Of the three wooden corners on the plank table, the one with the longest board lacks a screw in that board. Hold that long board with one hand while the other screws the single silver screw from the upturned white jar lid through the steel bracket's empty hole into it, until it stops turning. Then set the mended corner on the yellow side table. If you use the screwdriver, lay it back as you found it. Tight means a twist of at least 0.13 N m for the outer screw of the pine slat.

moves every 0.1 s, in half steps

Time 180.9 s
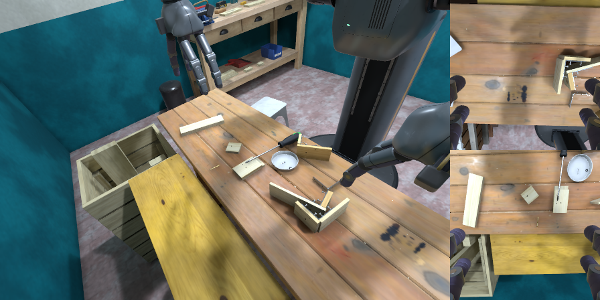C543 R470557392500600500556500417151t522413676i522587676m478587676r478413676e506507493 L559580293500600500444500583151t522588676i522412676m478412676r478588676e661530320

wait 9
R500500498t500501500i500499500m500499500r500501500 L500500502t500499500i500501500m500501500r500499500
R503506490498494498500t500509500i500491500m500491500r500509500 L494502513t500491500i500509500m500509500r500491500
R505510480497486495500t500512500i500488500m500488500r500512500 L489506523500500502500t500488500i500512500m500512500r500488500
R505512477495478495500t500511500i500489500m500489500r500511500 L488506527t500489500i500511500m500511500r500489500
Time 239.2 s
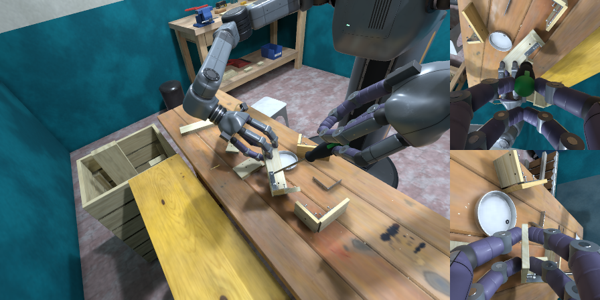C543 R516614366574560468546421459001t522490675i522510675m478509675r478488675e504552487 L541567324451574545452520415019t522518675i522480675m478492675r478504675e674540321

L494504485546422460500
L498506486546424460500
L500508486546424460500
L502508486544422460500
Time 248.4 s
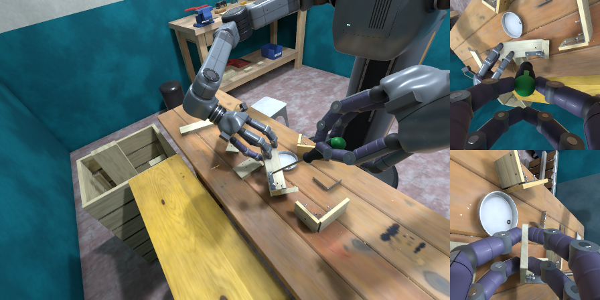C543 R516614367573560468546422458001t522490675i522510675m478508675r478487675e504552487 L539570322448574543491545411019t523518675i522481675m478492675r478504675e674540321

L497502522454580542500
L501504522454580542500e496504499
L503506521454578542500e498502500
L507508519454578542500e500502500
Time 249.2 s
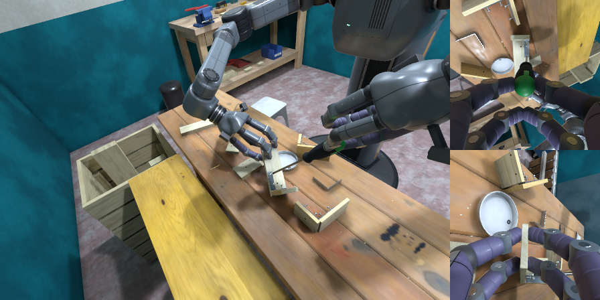C543 R516614367573560468546422458001t522490675i522510675m478508675r478487675e504552487 L543570328457577546410460484019t523518675i522481674m478492675r478504675e673541321

L513518506454582542500
L512520504456580540500
L510520501454580540500
L508520499454582540500
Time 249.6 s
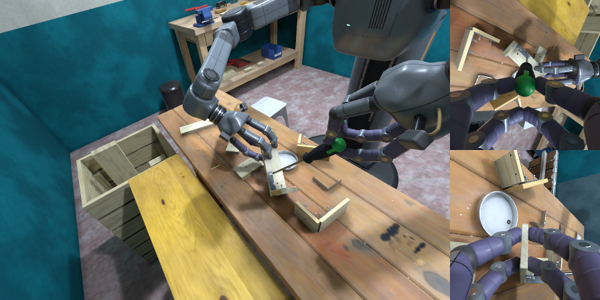C543 R516614367573560468546422458001t522490675i522510675m478508675r478487675e504552487 L547572327459580543437441551019t523518675i522481674m478492675r478504675e674542322

L507520497454582538500e504496501
L505520493454580538500e504494501
L503518492454580540500e502502500
L499518490454580538500
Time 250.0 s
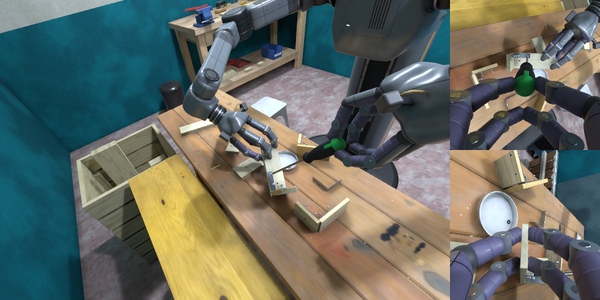C543 R516614367573560468546422458001t522490675i522510675m478508675r478487675e504552487 L548574324459582539498457590019t523518675i522481674m478492675r478504675e676542322

L495518489454580538500
L492516489454580538500
L491514491454578538500
L491512493461564531500t499476489i501536482
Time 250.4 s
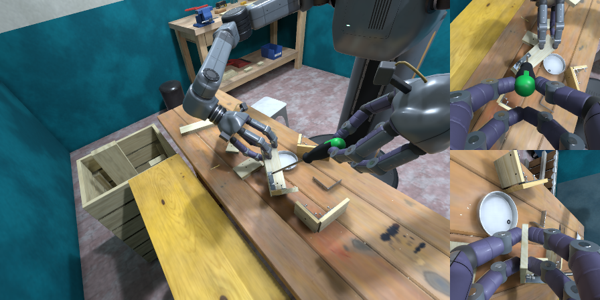C543 R516614367573560468546422458001t522490675i522510675m478508675r478487676e504552487 L547575321456582535557495582019t523518675i522481674m478492675r478504675e677543322

L494512497478534515500
L493510503493512505500i501536482
L495508505i501536482
Rt500523488m500472483r500541474 Lt499476489i501536482
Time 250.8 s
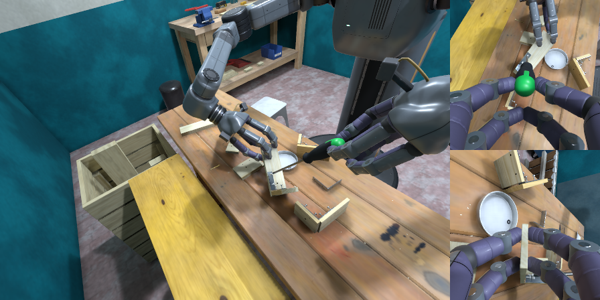C543 R516614367573560468546422458001t522490675i522510675m478508675r478487675e504552487 L547575321455582535565503576019t523518675i522481674m478492675r478504675e677543322

L498506502i502536482
L502498498i502536482
L506492499505488493500i502536482
L507492505522460477500i502536482
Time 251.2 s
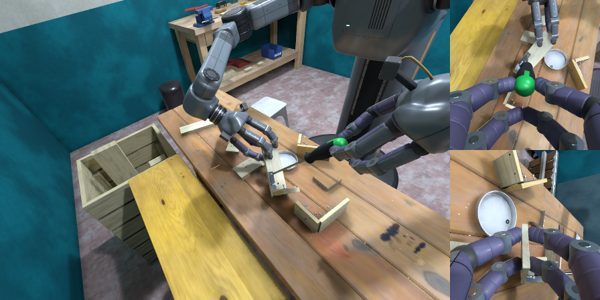C543 R516614366573560468546421459001t522490675i522510675m478509675r478489675e504552487 L548574320456583535558496581019t522518675i522481675m478492675r478504675e678543322

L508494513537436465500i502536482
Rm500469482 L506496517544426462500i502536482
L504494517544424460500i502536482
L502492516544422460500i502536482e492490497
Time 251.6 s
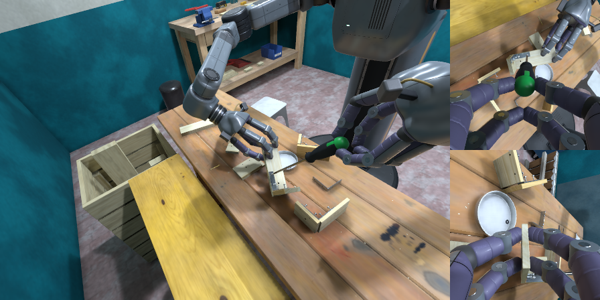C543 R516614366574560468546421459001t522490675i522510675m478509675r478489675e504552487 L549573324460583539500457590019t522518675i522481675m478492675r478504675e676543322

L498492514546422460500i502536482
L494490513546422460500i502536482
L492490513546422460500i502536482
L490490511546422460500i502536482
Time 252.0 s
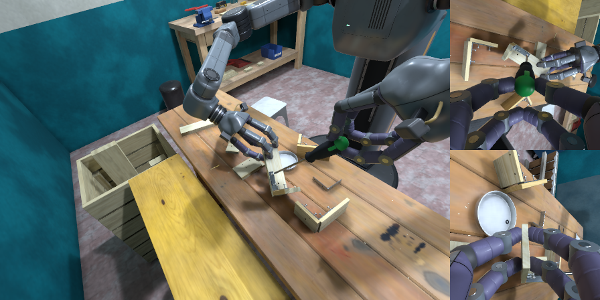C543 R516614366574560468546421459001t522490675i522510675m478509675r478489675e504552487 L548571327460580544438441552019t522519675i522481675m478492675r478504675e675542322

L489490506546424460500i502536482
L487490504544424460500i502536482
L486492502544422460500i502536482
L484492500546422460500i502536482
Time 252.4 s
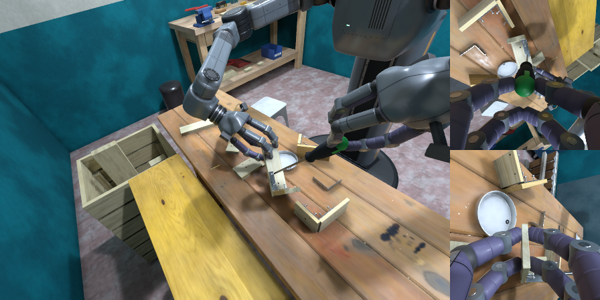C543 R516614366574560468546421459001t522490675i522510675m478509675r478489675e504552487 L545569327457577547410459486019t522519675i522481675m478492675r478504675e673542321

L484492496546422460500i502536482
L485494492544422460500i502536482e502492500
L487496490546424462500i502536482e506490501
L490500488546424462500i502536482
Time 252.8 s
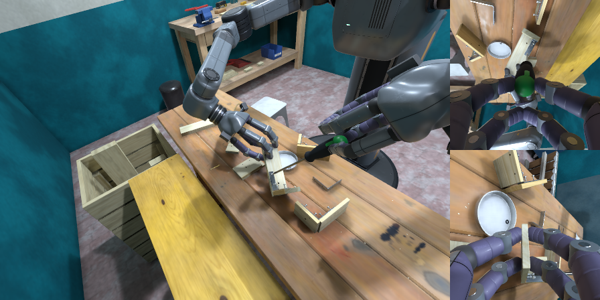C543 R516614366574560468546421459001t522490675i522510675m478509675r478489675e504552487 L542567326453575547425495434019t522519675i522481675m478492675r478504675e673540321

L490502486546422460500i502536482
L492502487546422460500i502536482
L496504485544422460500i502536482
L500506486544424460500i502536482
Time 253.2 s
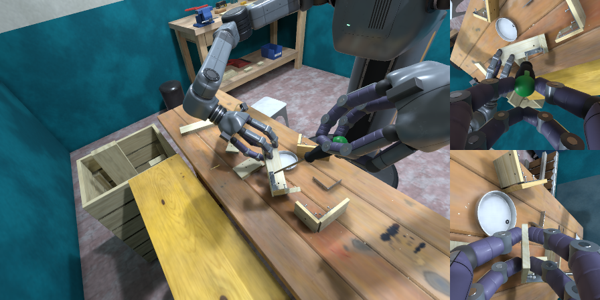C543 R516614366574560468546421459001t522490675i522510675m478509675r478489675e504552487 L540568322449574544480539410019t522519675i522481675m478492675r478504675e674540321

L502508486546424460500i502536482
L504510486546422460500i502536482
L506510489546422460500i502536482
L507508491546422460500i502536482
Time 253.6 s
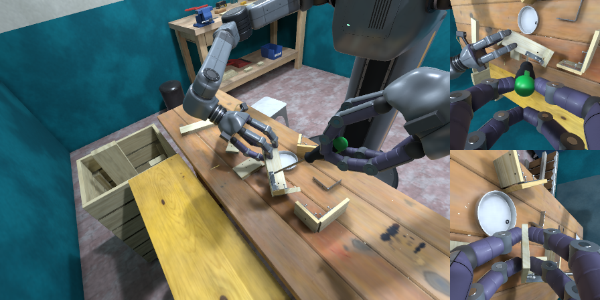C543 R516614366574560468546421459001t522490675i522510675m478509675r478489675e504552487 L541571319447576538551564443019t522518675i522481675m478492675r478504675e676539322

L511508494544424462500i502536482
L513510496544426462500i502536482
L510508497535442471500i502536482
L504502501516472486500i502536482
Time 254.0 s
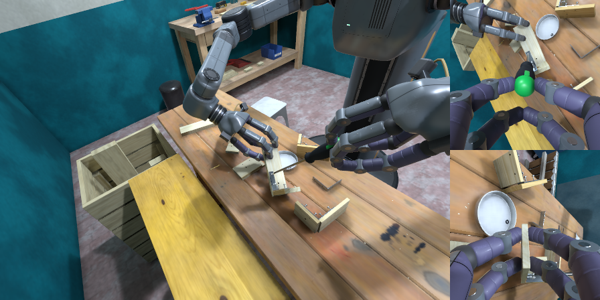C543 R516614366574560468546421459001t522490675i522510675m478509675r478489675e504552487 L543573317449579535582556493019t522518675i522481675m478492675r478504675e678538322

Li502536482
Li502536482
L500500500i502536482
L498504502i502536482
L493514507i502536482
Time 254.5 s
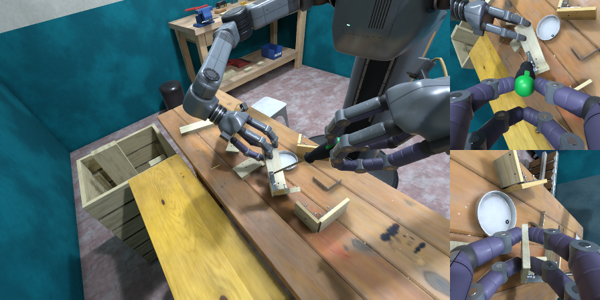C543 R516614366574560468546421459001t522490675i522510675m478509675r478489675e504552487 L543573318449579535583556494019t522518675i522480675m478492675r478504675e678539322

L488514510491518509500i502536482e494498497
L484506510472548524500i502536482e494500499
L482500510459568534500i502536482e492504499
L484500512454576538500i502536482e492506499
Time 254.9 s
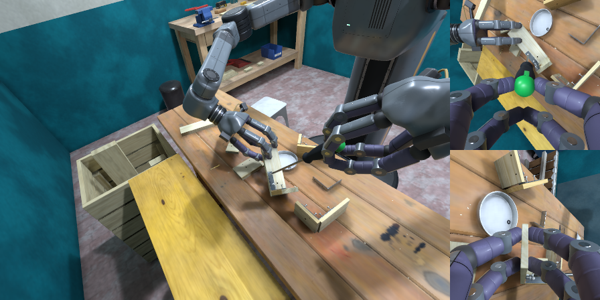C543 R516614367573560468546422458001t522490675i522510675m478508675r478488675e504552487 L541572319448577537566564460019t522518675i522480675m478492675r478504675e676539322

L486498514454578540500i502536482
L490500517454578542500i502536482
L491500519454578542500i502536482
L495500521452578541500i502536482
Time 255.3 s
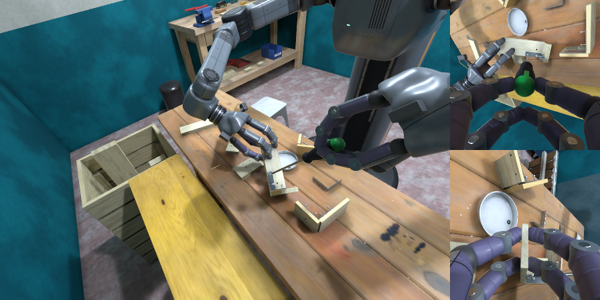C543 R516614367573560468546422458001t522490675i522510675m478508675r478488675e504552487 L539570321448574542508553416019t523518675i522480675m478492675r478504675e674540321

L497502522452578541500i502536482
L499502522454580542500i502536482
L501504522454580540500i502536482
L505508521454578540500i502536482
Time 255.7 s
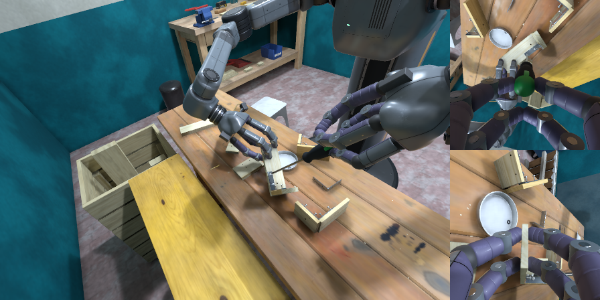C543 R516615367573560468546422458001t522490675i522510675m478508675r478488675e504552487 L540569325451574546445514418019t523518675i522481675m478492675r478504675e672541321

L507510519454578542500i503536482e500502500
L510512516456580542500i503536482e502498500
Rm500471483r500540475 L512512514454582542500i503536482
L512514512454582542500i503536482
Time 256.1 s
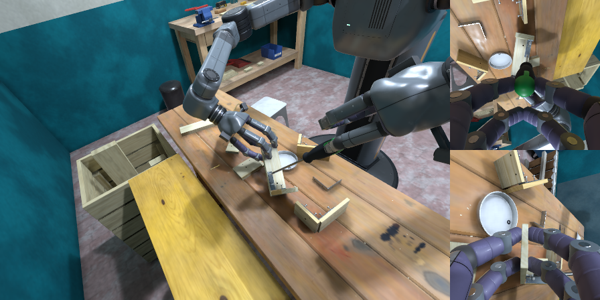C543 R516615367573560468546422458001t522490675i522510675m478508675r478488675e504552487 L543569327456576547411469467019t523518675i522481675m478492675r478504675e673541321

L511516510454582542500i503536482
L511518506454582540500i503536482
L512520504454580540500i503536482
L510520499454580540500i503536482
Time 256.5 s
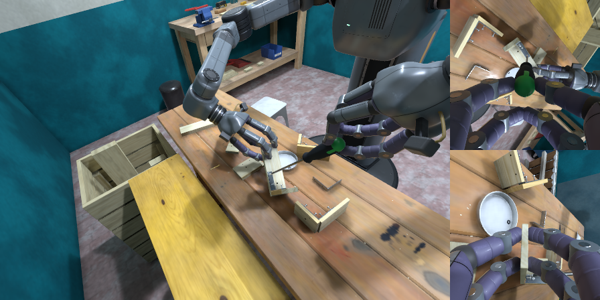C543 R516614367573560468546422458001t522490675i522510675m478508675r478487675e504552487 L546571328459580544426442535019t523518675i522481675m478492675r478504675e674542321

L508520497454580540500i503536482
L505520495454582538500i503536482
L503520492454582538500i503536482
L499518490454580538500i503536482
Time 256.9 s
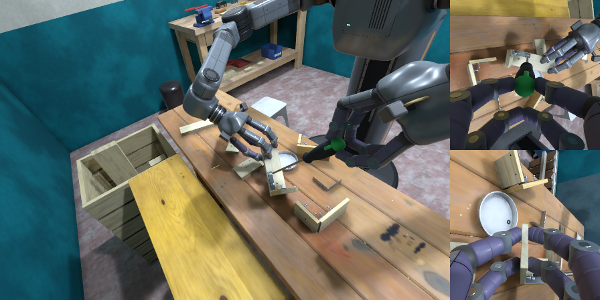C543 R516614367573560468546422458001t522490675i522510675m478508675r478487675e504552487 L548574325460582540481450585019t523518675i522480675m478492675r478504675e675543322

L497518490454580538500i503536482e504498501
L495516489454580538500i503536482
L491514491454578538500i503536482
L489514490456574536500i503536482
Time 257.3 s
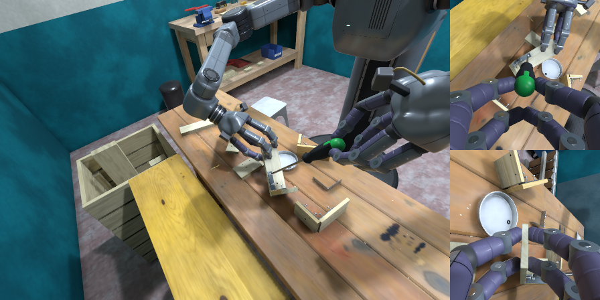C543 R516614367573560468546422458001t522490675i522510675m478508675r478487675e504552487 L547575322457583536538480590019t523518675i522480675m478492675r478504675e677543322

L493512495470552524500i503536482
L496510501487522508500i503536482
Li503536482
Li503536482
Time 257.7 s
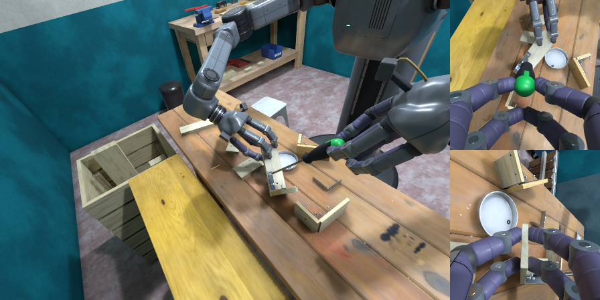C543 R516614367573560468546422458001t522490675i522510675m478508675r478487675e504552487 L547576321455582535564503576019t523518675i522480675m478492675r478504675e677543322

Li503536482
L500502500i503536482
L505494497500498498500i503536482
L508492503514474486500i503536482
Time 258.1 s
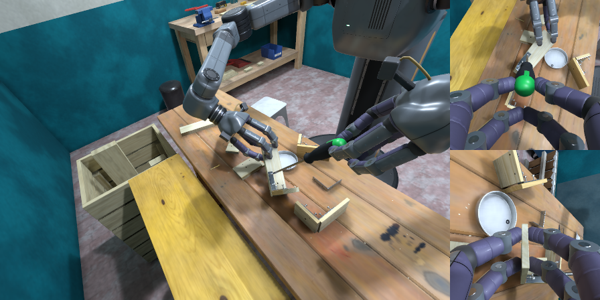C543 R516614366573560468546421458001t522490675i522510675m478509675r478488675e504552487 L547575320456582535562500579019t522518675i522481675m478492675r478504675e677543322

L508494511532446472500i503536482
L506496515542430464500i503536482
L504494515544424460500i503536482
L502494516544424460500i503536482
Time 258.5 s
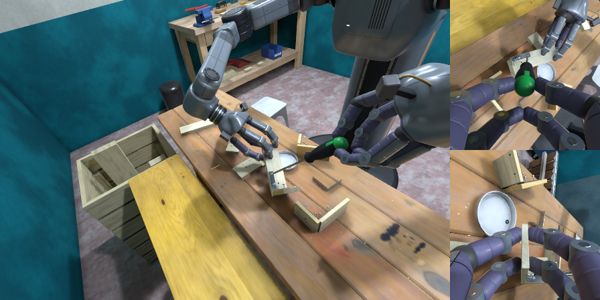C543 R516614366574560468546421459001t522490675i522510675m478509675r478488675e504552487 L549573323459583538508461592019t522518675i522481675m478492675r478504675e677542322

L500492516546424460500i503536482
L498490514546422460500i503536482e490492497
L494490511546422460500i504536482
L490490511546422460500i504536482
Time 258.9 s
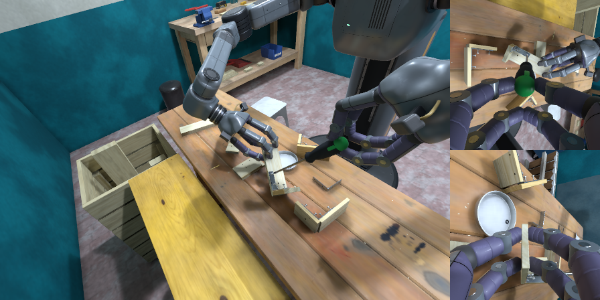C543 R516614366574560468546421459001t522490675i522510675m478509675r478488675e504552487 L548571326460581544445441559019t522518675i522481675m478492675r478504675e675542322

L489490508546422460500i504536482
L487490506546424460500i504536482
L485490504546424460500i504536482
L486492500544422460500i504536482
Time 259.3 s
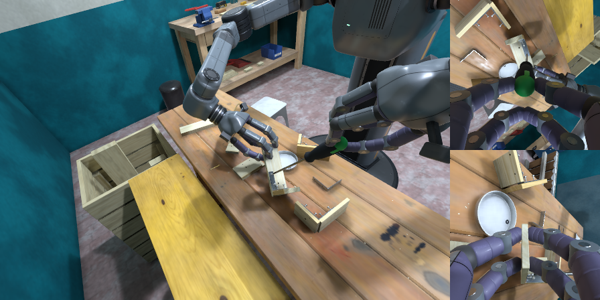C543 R516614366574560468546421459001t522490675i522510675m478509675r478488675e504552487 L545569327458578547413451503019t522518675i522481675m478492675r478504675e673542321

L486492498544422460500i504536482
L487494494546424460500i504536482
L485496492546422460500i504536482e502494500
L487498490546422460500i504536482e506490501
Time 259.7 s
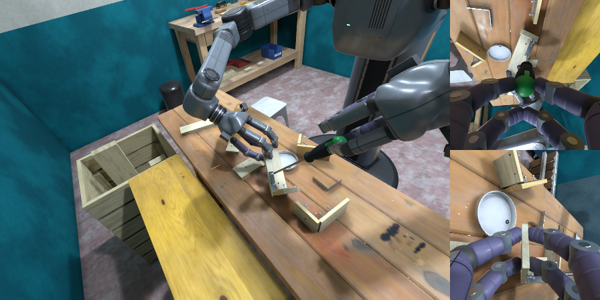C543 R516614366574560468546421459001t522490675i522510675m478509675r478488675e504552487 L541568326453575547425495434019t522518675i522481675m478492675r478504675e673541321

L490500488546424460500i504536482
L492502487544424460500i504536482
L494504485544422460500i504536482
L496506485546422460500i504536482
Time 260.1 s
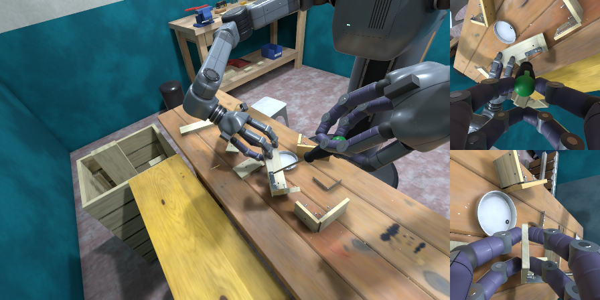C543 R516614366574560468546421459001t522490675i522510675m478509675r478488675e504552487 L540569322449574544480539410019t522518675i522481675m478492675r478504675e674540321

L500506486546422460500i504536482
L502508486544422460500i504536482
L506510489546422460500i504536482
L507510491546422462500i504536482
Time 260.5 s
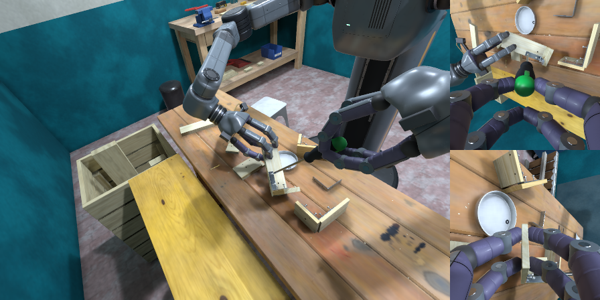C543 R516614366574560468546421459001t522490675i522510675m478509675r478488675e504552487 L540570320447575539537562431019t522518675i522481675m478492675r478504675e676539322

L509510491544424462500i504536482
L513508494544426462500i504536482
L512508498542430464500i504536482
L506506499526458477500i504536482
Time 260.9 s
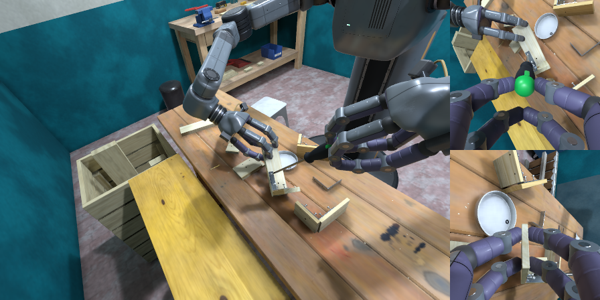C543 R516614366574560468546421459001t522490675i522510675m478509675r478488675e504552487 L543573318449579535582557491019t522518675i522481675m478492675r478504675e677539322

L502502500509486493500i504536482
Li504536482
Li504536482
L500500502i504536482
L495508505i504536482
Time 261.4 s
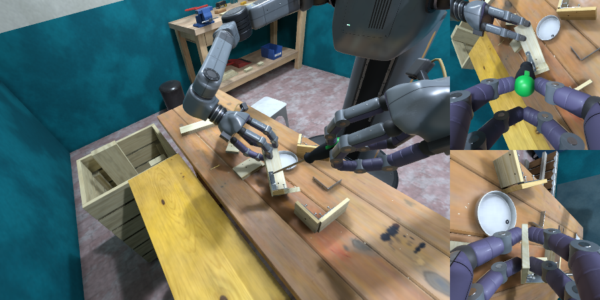C543 R516614366574560468546421459001t522490675i522510675m478509675r478488675e504552487 L543573318449579535582556494019t522518675i522481675m478492675r478504675e678539322

L489514508497506504500i504536482
L486508510482532516500i504536482e494496497
L484502510463560529500i504536482
Rm501471484r501540476 L484500510456572538500i504536482
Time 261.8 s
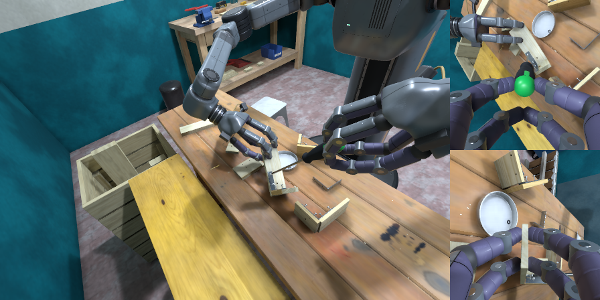C543 R516614367573560468546422458001t522490675i522510675m478508675r478488675e504552487 L541573319448577537570563467019t522518675i522481675m478492675r478504675e676538322

L486500512454576540500i504536482
L486498514454578542500i504536482
L489500519454578542500i504536482
L491500521452578541500t499476489i504536482
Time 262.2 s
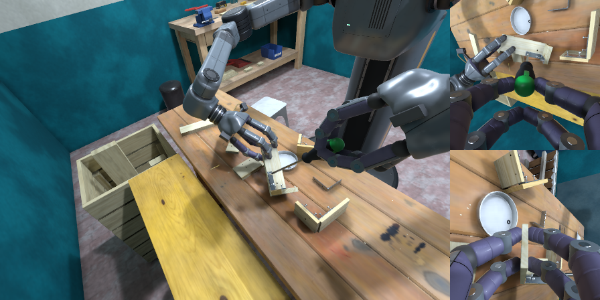C543 R516614367573560468546422458001t522490675i522510675m478508675r478487675e504552487 L539571321447575541524559423019t523518675i522481675m478492675r478504675e674540321

L495500521452578541500i504536482
L499502522454580540500i504536482
L501504520454580540500i504536482
L503506519454578542500i504536482
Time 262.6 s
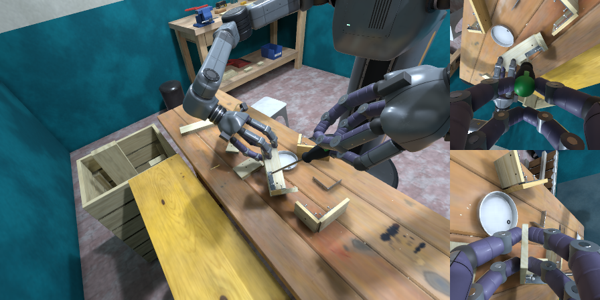C543 R516614367573560468546422458001t522490675i522510675m478508675r478487675e504552487 L539569325451574546452520415019t522518675i522481675m478492675r478504675e672541321

L505508519454578542500i504536482
L510510518454580542500i504536482e500500500
L510510518454580542500i504536482e502498500
L510512514454582542500i504536482
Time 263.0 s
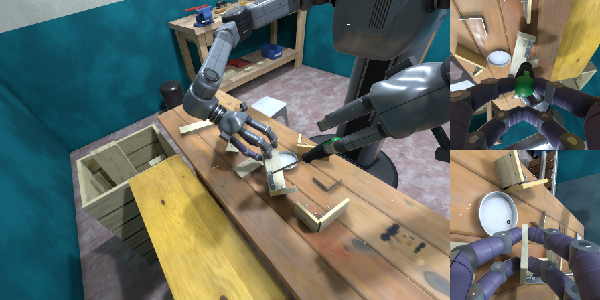C543 R516614367573560468546422458001t522490675i522510675m478508675r478487675e504552487 L542569327455576547415479451019t522518675i522481675m478492675r478504675e673541321

Ri501461474m501472484 L513516510454582542500i504536482
L513518506454582540500i504536482
L512518504454582540500i504536482
L510518501454580540500i504536482
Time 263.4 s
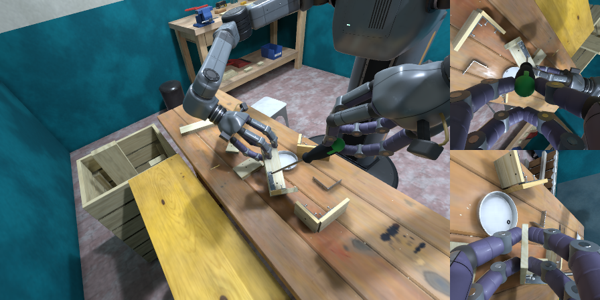C543 R516614367573560468546422458001t522490675i522510675m478508675r478487675e504552487 L545571328459579545422444527019t522518675i522481675m478492675r478504675e673542321

L508520499454580540500i504536482
L507520495454582540500i504536482
L505520493454582538500i504536482
L503520492456578536500i504536482e504498501
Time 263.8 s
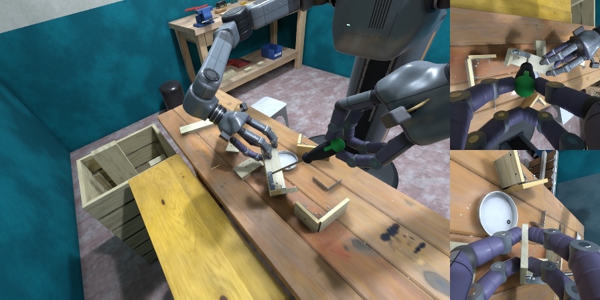C543 R516614367573560468546422458001t522490675i522510675m478508675r478487675e504552487 L548574326460582540473447581019t522518675i522481675m478492675r478504675e675543322

L499516496468558528500i504536482
L496512497479538517500i504536482
L496512499484530512500i504536482
L496512499484528512500i504536482
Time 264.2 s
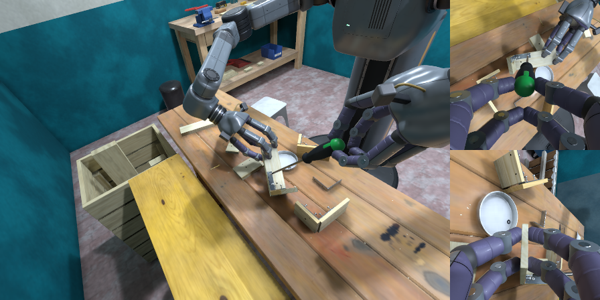C543 R516614367573560468546422458001t522490675i522510675m478508675r478487675e504552487 L548575324459583538510462592019t522518675i522480675m478492675r478504675e676542322

Ri501461474m501473485 L496512499484528512500i504536482
L496512499484528512500i504536482
L496512499484528512500i504536482
L496512499484528512500i504536482
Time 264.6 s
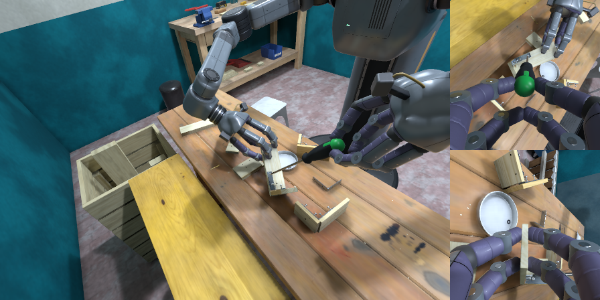C543 R516614367573560468546422458001t522490675i522510675m478508675r478487675e504552487 L547575323457583537531475592019t522518675i522480675m478492675r478504675e677543322

L496510501482528512500i504536482
L494510501482528512500i504536482
L494510499484528512500i504536482
L494510499484526512500i504536482
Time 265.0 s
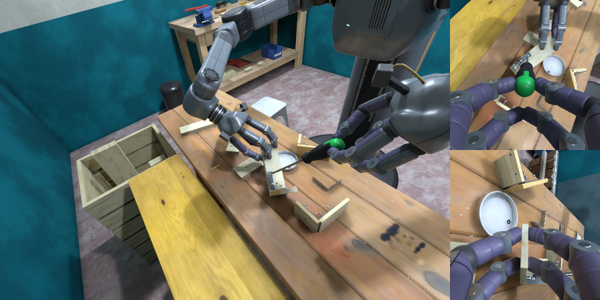C543 R516614367573560468546422458001t522490675i522510675m478508675r478487675e504552487 L547575322456582536550490586019t522518675i522480675m478492675r478504675e677543322

L494510499484526512500i504536482
L494510501484526512500i504536482
L493510503489518506500i504536482
Li504536482
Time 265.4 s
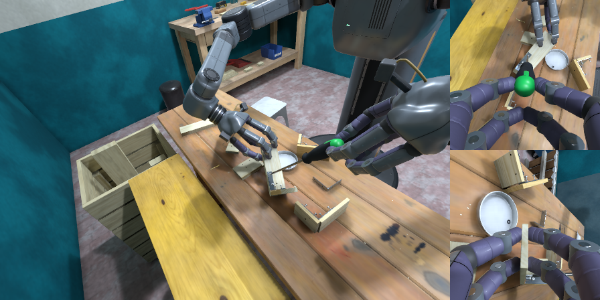C543 R516614367573560468546422458001t522490675i522510675m478508675r478487675e504552487 L546576321455582535564502577019t522518675i522480675m478492675r478504675e677543322

Li504536482
Li504536482
L497508504i504536482
L504494499i504536482
L509478493500500500500i504536482
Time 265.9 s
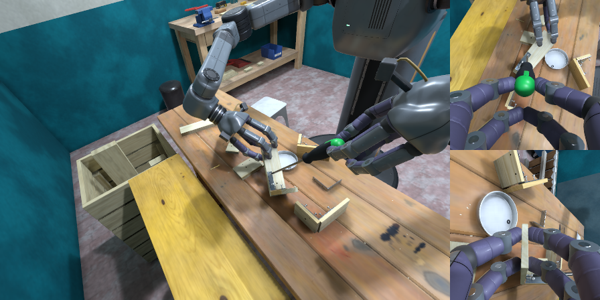C543 R516614367573560468546422458001t522490675i522510675m478508675r478488675e504552487 L547575321455582535564502577019t522518675i522481675m478492675r478504675e677543322

Ri501461474m501471484r501540475 L516466486i505536482
R500496502 L525458481i505536482
R486482500497500504500 L531450492498494500500i504536482
R468462495497500510500 L539446510498484498500i504536482
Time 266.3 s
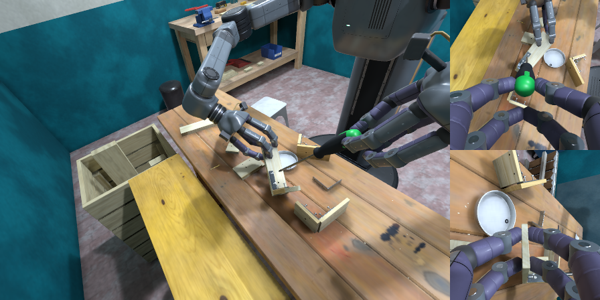C543 R515612366573560468547422460001t522490675i522510675m478510675r478489675e504551487 L552566318454582534562503578019t522519675i522481675m478492675r478504675e680541323

R455446491493500517500e494460497 L548444533497476495500i504536482
R447440486491500523500 L551444556497470493500i504536482
R438454483488498527500 L545458583499466494500i504536482
R434480480486496530500 L533476606499466496500i504536482
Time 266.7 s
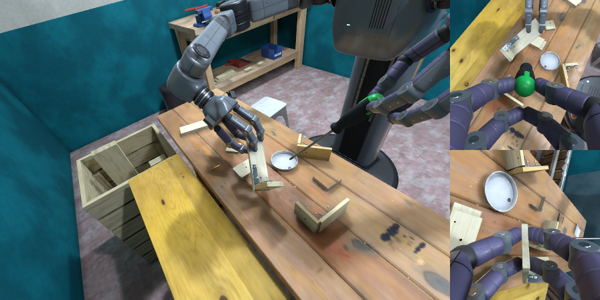C543 R503601363563569464560428465001t522490675i522510675m478510675r478489675e503544486 L562555329451585521543502590019t522519675i522481675m478492675r478504675e693535328

R434500478485498532500 L516490613498466498500i504536482
R434512480485498532500e499486492 L500500613500466498500i504536482
R434518480485498532500i501461474m501469483r501538476 L484508609502468500500i504536482
R430518478485498534500 L473514605502468500500i504536482e443510474
